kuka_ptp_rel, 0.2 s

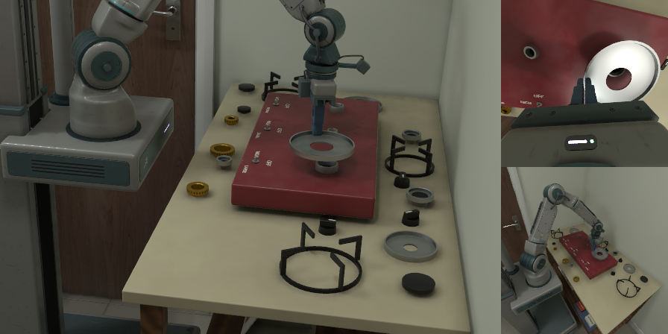R joints -29 31 -35 110 23 47 -32, 531 16 944, -1 -1 -100, 24 -97 0, 3. Torso joints 521. Base. Camera 597 -1652 1627, -11 90 -42, 99 14 3

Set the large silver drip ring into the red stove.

PTP_REL {A1 0.25, A2 0.90, A3 0.58, A4 -0.06, A5 0.59, A6 -0.79, A7 -0.14}
GRIP(0.0)
